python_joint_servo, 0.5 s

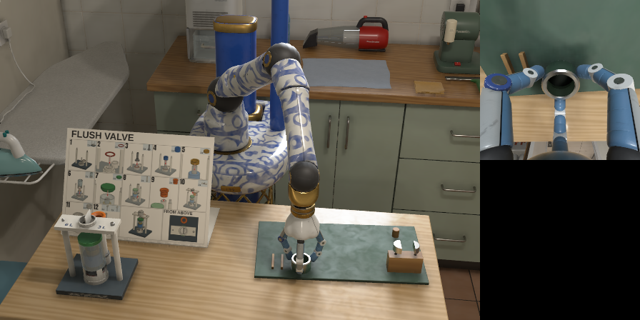R joints -45 49 -23 87 23 48 -46, 522 266 33, 1 1 -100, 51 86 1, 51, tips 0 -32 147, 29 17 147, -29 17 147. Torso joints 577. Base. Camera 1836 309 1102, -85 -13 -51, -14 99 -1
arm.servo_j([-0.790, 0.858, -0.402, 1.515, 0.407, 0.840, -0.798])
arm.gripper.move(0.051)
arm.move_thumb(0.000, -0.032, 0.147)
arm.move_index(0.029, 0.017, 0.147)
arm.move_middle(-0.029, 0.017, 0.147)
torso.move(0.577)
base.move(0.000, 0.000, 0.000)

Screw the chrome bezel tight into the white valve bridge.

arm.servo_j([-0.787, 0.818, -0.407, 1.516, 0.386, 0.875, -0.809])
arm.gripper.move(0.031)
arm.move_thumb(0.000, -0.011, 0.139)
arm.move_index(0.003, 0.002, 0.135)
arm.move_middle(-0.003, 0.002, 0.135)
